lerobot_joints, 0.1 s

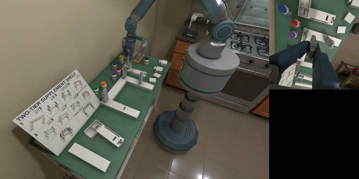R joints -24 42 104 0 34 -69, 529 218 239, 0 0 -100, -100 -5 0, 15. Torso joints 434. Base. Camera 115 1016 844, 29 -63 -72, -89 -45 4
{"j1.pos": -23.7, "j2.pos": 41.6, "j3.pos": 104.4, "j4.pos": -0.4, "j5.pos": 33.8, "j6.pos": -68.6, "grip.pos": 16, "t1.pos": 434.3, "forward.pos": 0.0, "left.pos": 0.0, "turn_left.pos": 0.0}

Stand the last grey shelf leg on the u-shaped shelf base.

{"j1.pos": -29.5, "j2.pos": 43.1, "j3.pos": 103.7, "j4.pos": 0.3, "j5.pos": 32.9, "j6.pos": -63.2, "grip.pos": 0, "t1.pos": 434.3, "forward.pos": 0.0, "left.pos": 0.0, "turn_left.pos": 0.0}
